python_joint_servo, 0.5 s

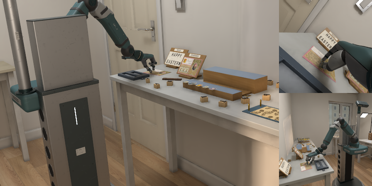R joints 84 38 110 -27 0, 143 -636 825, 4 -38 -93, 10 -92 38, 2, tips 15 34 124, 16 58 125, 7 44 72. Torso joints 527. Base. Camera -1549 520 1283, 81 -51 -28, -55 -83 -8
arm.servo_j([1.465, 0.663, 1.918, -0.472, -0.004])
arm.gripper.move(0.002)
arm.move_thumb(0.015, 0.034, 0.124)
arm.move_index(0.016, 0.058, 0.125)
arm.move_middle(0.007, 0.044, 0.072)
torso.move(0.527)
base.move(0.000, 0.000, 0.000)

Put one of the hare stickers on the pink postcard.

arm.servo_j([1.464, 0.678, 1.716, 0.025, 0.002])
arm.gripper.move(0.003)
arm.move_index(0.015, 0.059, 0.125)
